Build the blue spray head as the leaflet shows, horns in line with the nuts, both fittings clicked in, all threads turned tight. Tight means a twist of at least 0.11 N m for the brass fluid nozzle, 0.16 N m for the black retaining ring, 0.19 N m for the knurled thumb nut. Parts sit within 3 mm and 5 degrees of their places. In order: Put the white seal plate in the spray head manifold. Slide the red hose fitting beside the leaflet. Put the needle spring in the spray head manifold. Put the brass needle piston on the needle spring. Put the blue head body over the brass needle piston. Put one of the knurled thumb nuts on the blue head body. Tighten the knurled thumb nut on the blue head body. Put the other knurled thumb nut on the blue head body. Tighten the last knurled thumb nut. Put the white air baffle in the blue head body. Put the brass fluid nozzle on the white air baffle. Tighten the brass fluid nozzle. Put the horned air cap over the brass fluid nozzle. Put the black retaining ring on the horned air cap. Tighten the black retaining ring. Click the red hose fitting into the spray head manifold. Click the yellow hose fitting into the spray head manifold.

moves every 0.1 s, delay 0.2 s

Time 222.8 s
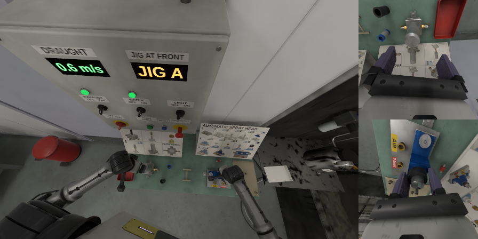C564 R572709260500600500453500588045e596645184 L444673269500600500405500531094e375633225

R501499500500444500500
R500500500500444500500
R499500500500444500500
R500500499499444500500
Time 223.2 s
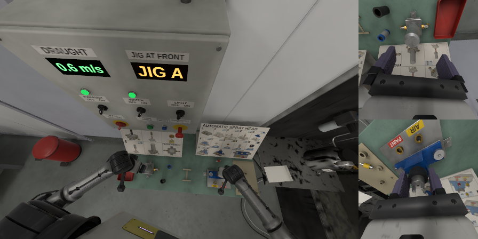C564 R572709260500600500403500526045e607639190 L444673269500600500405500531094e375633225

R500500500499444500500
R500500500500444500500e516485518
R500500500500444501500
R501499500500444501500
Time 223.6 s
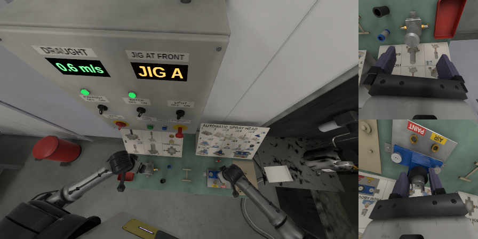C564 R572709260500600500415500447045e614633196 L444673269500600500405500531094e375633225

R500500500500444500500
R500500500500444500500
R500500500500448500500
R500500500500467500500
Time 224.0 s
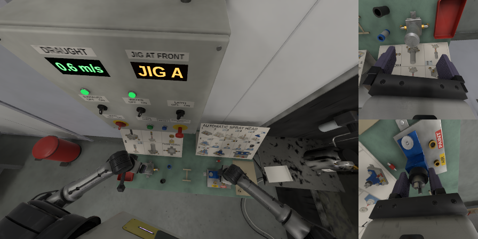C564 R572709260500600500480500402045e619627203 L444673269500600500405500531094e375633225

R500500500500487500500
hold
hold
R500500500500501500484
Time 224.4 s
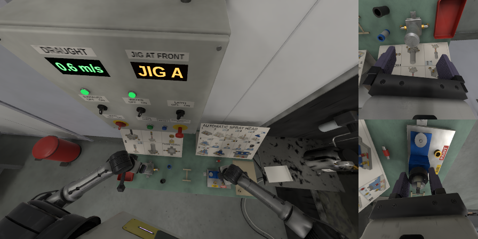C564 R572709260500600500520500402045e621624207 L444673269500600500405500531094e375633225

hold
hold
hold
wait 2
R500500501500503500500
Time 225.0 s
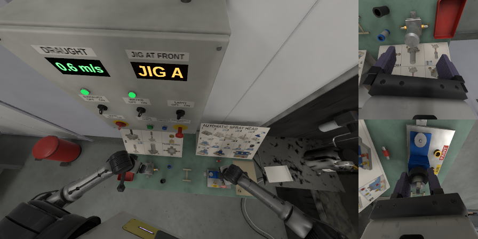C564 R572709260500600500520500402040e621624207 L444673269500600500405500531094e375633225

R500500501500521500500
R500500501500541500500
R500500501500551500500
R500500501500553500500
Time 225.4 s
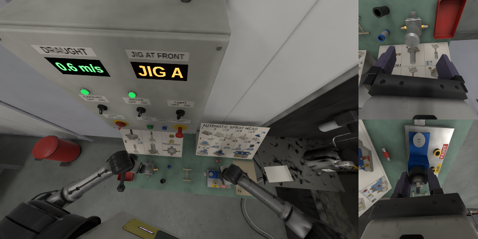C564 R572709260500600500508500400040e620624206 L444673269500600500405500531094e375633226

R500500501500553500500
R500500501500553500500
R500500501500553500500
R500500501500553500500e488511488
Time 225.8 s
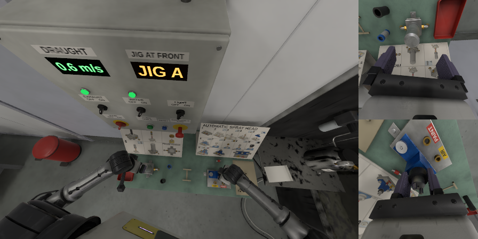C564 R572709260500600500437500422040e617629200 L444673269500600500405500531094e375633226

R500500501500553500500
R500500501500553500500
R500500501500553500500
R500500501500553500500
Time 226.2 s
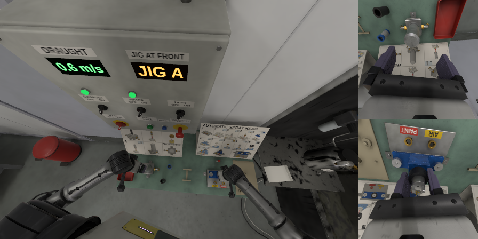C564 R572709260500600500401500487040e612635194 L444673269500600500405500531094e375633226

R499500501500553500500
R499499501500553500500
R499499501500553500500e477514488
R499499501500553500500
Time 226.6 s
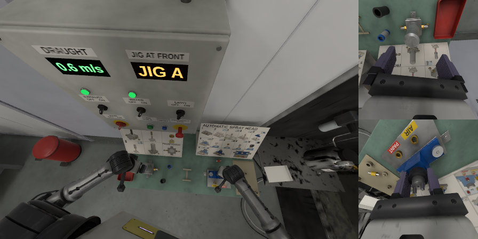C564 R572709260500600500420500560040e604641188 L444673269500600500405500531094e375633225

R499499501500553500500
R499499501500553500500
R500499501500553500500
R500499501500549500500e467512494
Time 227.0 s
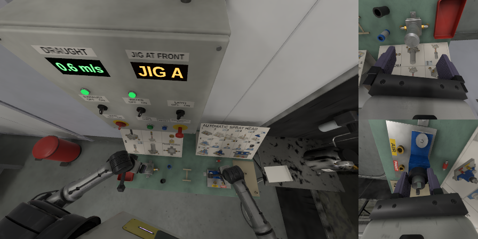C564 R572709260500600500485500599040e593647182 L444673269500600500405500531094e375633225

R500499501500532500500
R500499501500512500510
R500499501500502500505
hold
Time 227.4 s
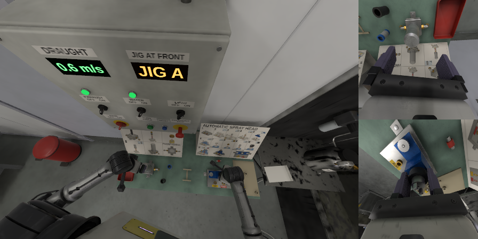C564 R572710260500600500548500588040e580652179 L444673269500600500405500531094e375633225

hold
hold
hold
R499501499500496500500
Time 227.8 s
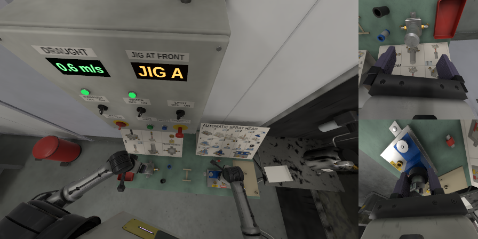C564 R572709260500600500550500587047e580652179 L444673269500600500405500531094e375633225

R499501500500478500500
R500500500500458500500
R501499500500447500500
R501499500500445501500e538484512
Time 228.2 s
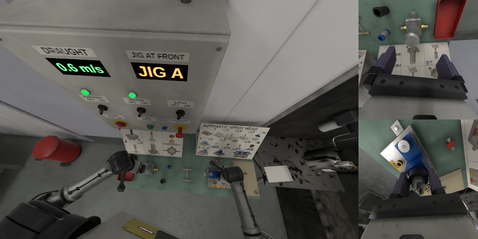C564 R572710260500600500539500592045e582651179 L443673269500600500405500531094e375633225

R500500500500445501500
R500500500500446500500
R500500500500446500500
R500500500499445500500
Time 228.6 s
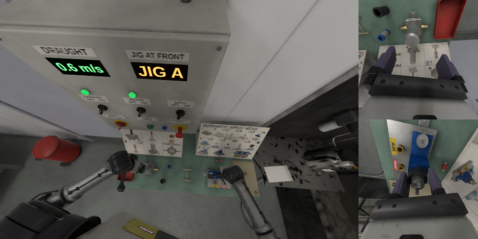C564 R572709260500600500462500593045e597645184 L444673269500600500405500531094e375633225

R500500500499445500500
R500500500500446501500
R500500500500446501500
R500500500500446500500e518484517
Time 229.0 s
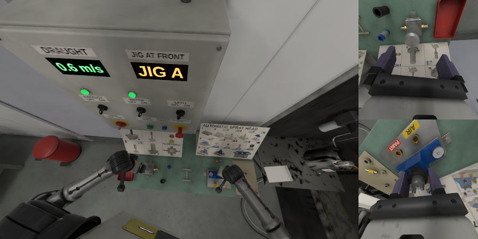C564 R572709260501600500407501538045e607639190 L444673270500600500405500531094e375633225

R500499500500445500500
R500499500500445500500
R500500500500445500500
R500500500500446500500
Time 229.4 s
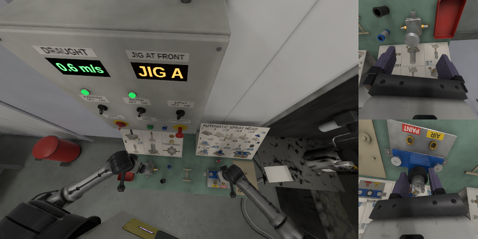C564 R572709260500600500408500461045e614632197 L444673270500600500405500531094e375633225

R500500500500446501500
R501500500500449500500
R501500500500468500500
R499500500500488500500
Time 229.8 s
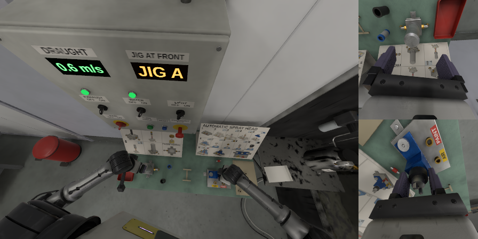C564 R572709260500600500463500407045e619627203 L444673270500600500405500531094e375633225

R499500500
hold
hold
hold
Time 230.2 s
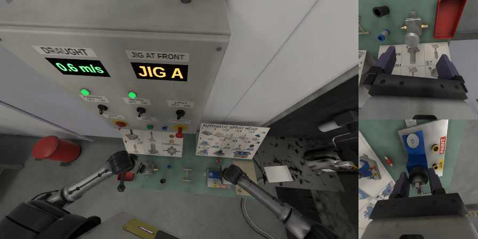C564 R572709260500600500492500400045e620625205 L444673269500600500405500531094e375633225

R500500499500500500484
hold
hold
hold
hold
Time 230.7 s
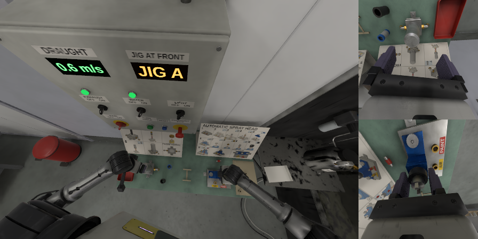C564 R572709259500600500491500400045e620625205 L444673269500600500405500531094e375633225

hold
R499500500500503500500
R499500500500522500500
R499500500500542500500
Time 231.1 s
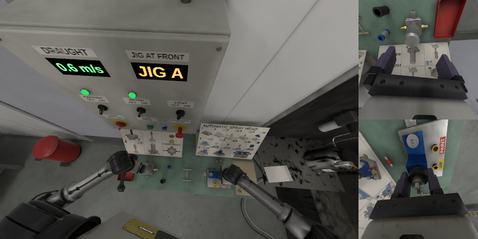C564 R572709260500600500491500400040e620625205 L444673270500600500405500531094e375633225

R499500500500553500500
R499500500500555500500
R499500500500556500500
R499500500500555500500e489511487
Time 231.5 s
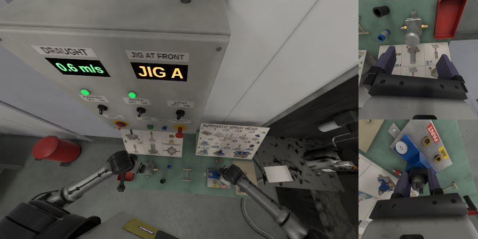C564 R572709260500600500436500423040e617629201 L444673269500600500405500531094e375633225

R499500500500555500500
R499500500500555500500
R499500500500556500500
R499500500500555500500
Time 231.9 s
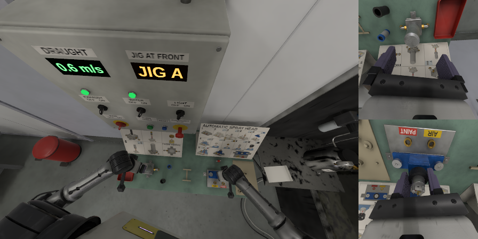C564 R572710260500600500400500492040e612634195 L444673270500600500405500531094e375633225

R499500500500555500500
R500500500500555500500
R500500500500556500500e476515487
R500500500500555500500
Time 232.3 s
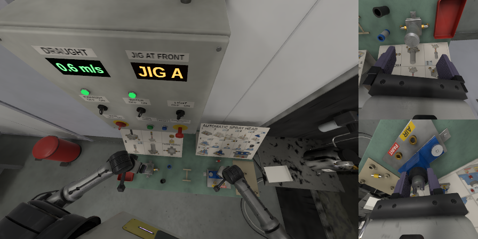C564 R572710260500600500425500566040e604640188 L444673269500600500405500531094e375633225

R500500500500555500500
R500500501500555500500
R500500500500555500500
R500500500500551500500e466513492
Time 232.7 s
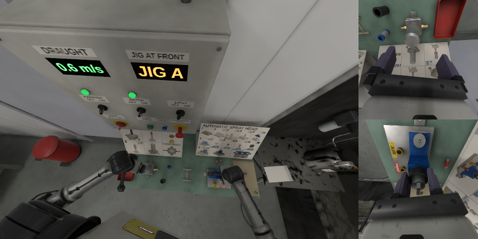C564 R572710260500600500495500600040e593647182 L444673270500600500405500531094e375633225

R500500500500533500500
R500500500500513500510
R500500500500502500505
hold
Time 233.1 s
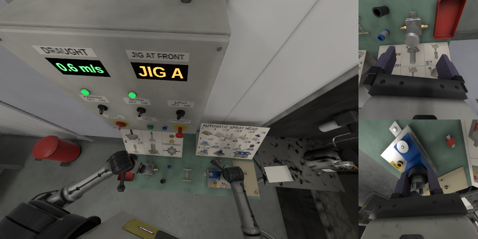C564 R572710260500600500551500586040e580652179 L444673269500600500405500531094e375633225

hold
R500500500500496500500
R500500501500478500500
R500499501500458500500
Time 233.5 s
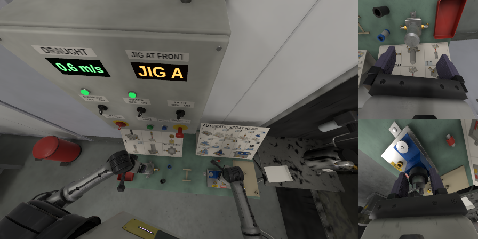C564 R572710259500600500551500586045e580652179 L444673270500600500405500531094e375633225

R501499500500448500500e538485509
R500500500500446501500
R500500500500446501500
R500500500500446501500
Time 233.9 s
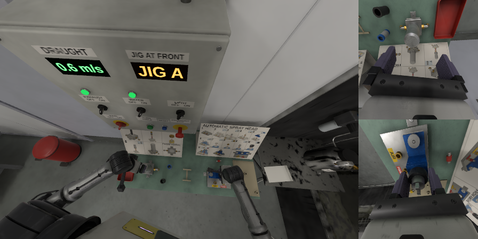C564 R572709260500600500494500600045e590648181 L444673269500600500405500531094e375633225

R500500500500446500500
R500500500500446500500
R500500500500446500500
R500500500500446501500
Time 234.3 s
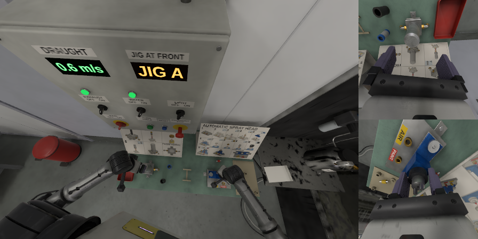C564 R572710260500600500425500566045e602642187 L444673269500600500405500531094e375633225

R500499500500446501500e520484517
R500499500500446500500
R500500500500446500500
R500500500500446500500
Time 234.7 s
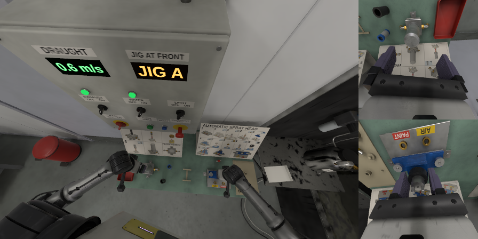C564 R572709260500600500400500494045e611636193 L444673269500600500405500531094e375633225

R500500500500446500500
R500500500500446500500
R500500500500446500500
R500500500500449500500
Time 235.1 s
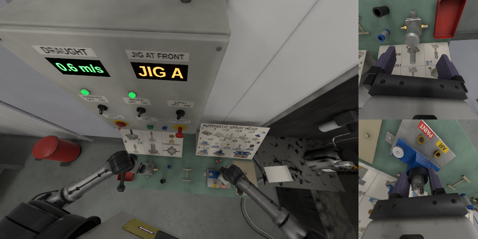C564 R572710260500600500434500425045e616630199 L444673270500600500405500531094e375633225

R500500500500468500500
R500500500499488500500
hold
hold
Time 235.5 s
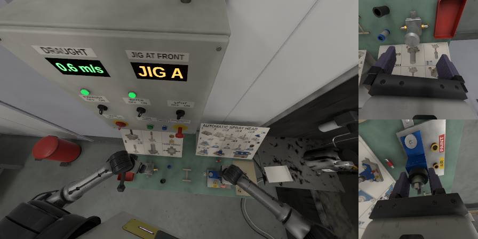C564 R572710259501600500486500401045e619626204 L444673270500600500405500531094e375633225

R500500500500500500484
R500500500
hold
hold
hold
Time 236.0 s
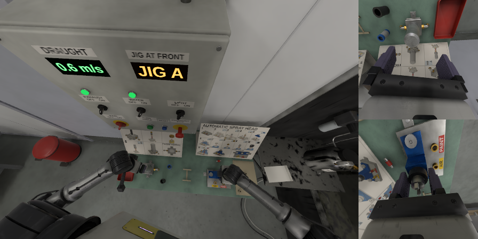C564 R572710259500600499487499401045e619626205 L444673269500600500405500531094e375633225

hold
R500500500500504500500
R500500500500522500500
R500500500500541500500
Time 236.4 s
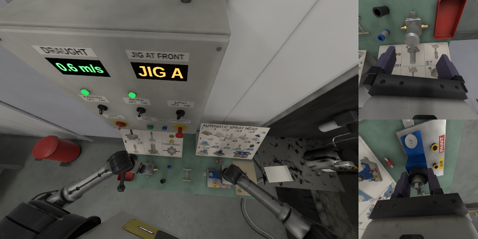C564 R572710260500600499486500401040e619626205 L444673270500600500405500531094e375633225

R500500500500551500500
R500500500500553500500e492510487
R500500500500554500500
R500500500500554500500
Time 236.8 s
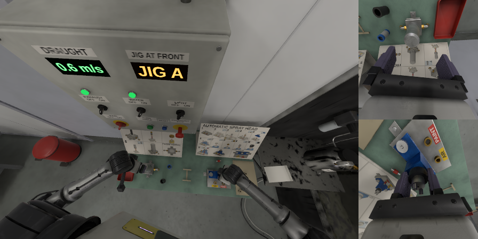C564 R572710260500600499441500419040e617629201 L444673269500600500405500531094e375633225

R500500500500553500500
R500500500500553500500
R499500500500553500500
R499500500500551500500
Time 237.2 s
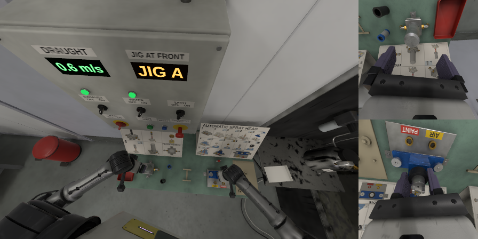C564 R572710260500600500401500484040e612634195 L444673269500600500405500531094e375633225

R499500500500538500500
R499500500500523500500
R499500500500515500500
R499500500500513500500
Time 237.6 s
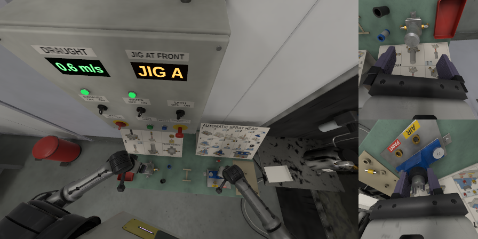C564 R572710260500600500414500550040e606639189 L444673270500600500405500531094e375633225

R499500500500513500500e497501498
R499500500500514500500
R499500500500514500500
R499500500500513500500
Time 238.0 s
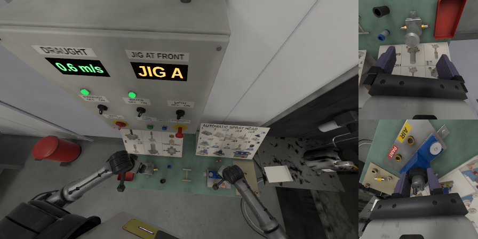C564 R572710260500600500426500567040e603641187 L444673270500600500405500531094e375633225

R499500500500513500500
R499500500500514500500
R499500500500514500500
R499500500500514500500
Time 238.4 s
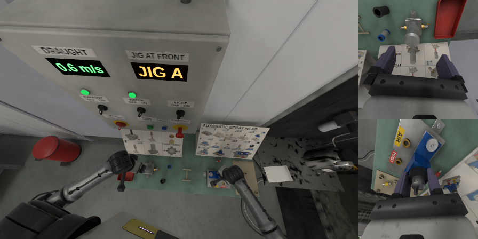C564 R572710260500600500441500580040e601642186 L444673270500600500405500531094e375633225

R499500500500511500500
R499499500500507500500
R499499500500505500500
R500500500500498500500
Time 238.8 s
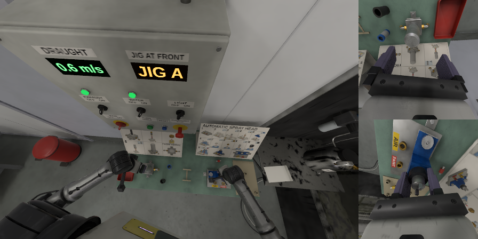C564 R572710260500600500456500590040e598644184 L444673269500600500405500531094e375633225

hold
hold
hold
hold
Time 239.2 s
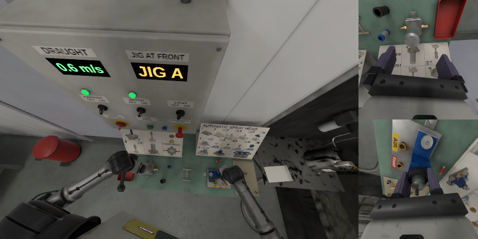C564 R572710260500600500457500590040e598644184 L444673270500600500405500531094e375633225

R500500500500504500500
R500500500500508500500
R500500500500511500500
R500500500500512500500
R500500500500508500500
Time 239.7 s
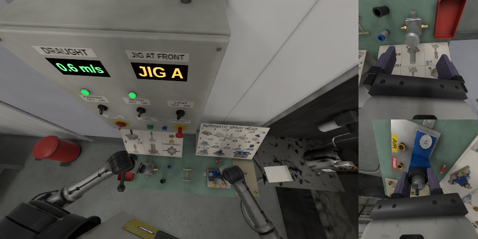C564 R572710260500600500463500593040e597644184 L444673269500600500405500531094e375633225

hold
hold
R500500500500501500510
hold
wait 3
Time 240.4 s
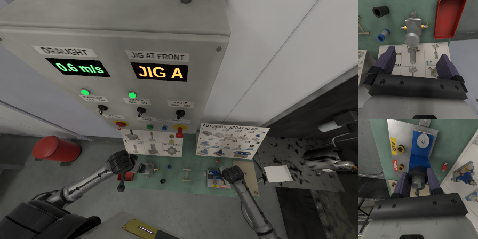C564 R572710260500600500471500596040e596645183 L444673270500600500405500531094e375633225

hold
hold
hold
R500494500
R500486500
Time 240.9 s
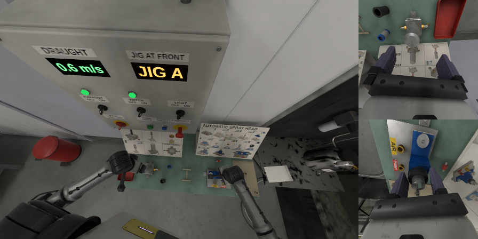C564 R572710260500600500472500596050e596645183 L444673269500600500405500531094e375633225

R500476501
R500469503500501500500
R499470511500503499500
R498479520500505497486
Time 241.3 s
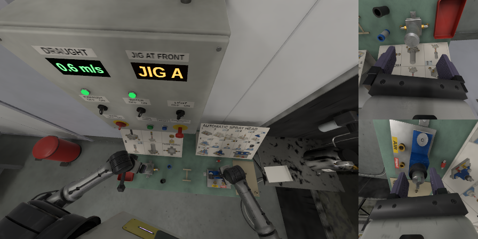C564 R572704260500600500472499596050e597645183 L444673269500600500405500531094e375633225

R496496530501507496500
R496514534501509495500
R496530531500508496500e481510530
R497539525500506497500
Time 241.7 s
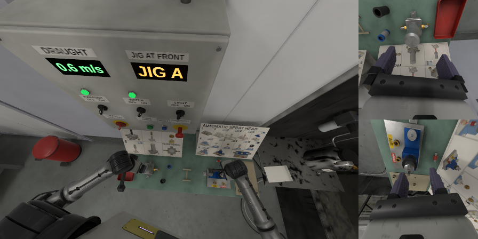C564 R572696267503600501478500598048e595646189 L444673270500600500405500531094e375633225

R498545519501505497500
R498545515501504497500
R498540511500503498500
R499531508501502499500
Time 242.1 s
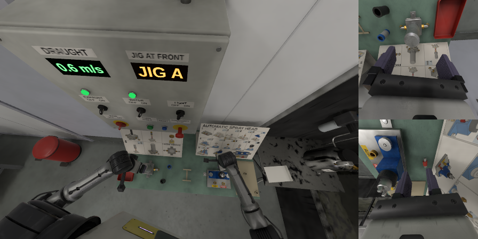C564 R567714271508600501489500599036e582653193 L440676263500600500405500532094e371636220

R500520504
R500510501
R501504500
hold
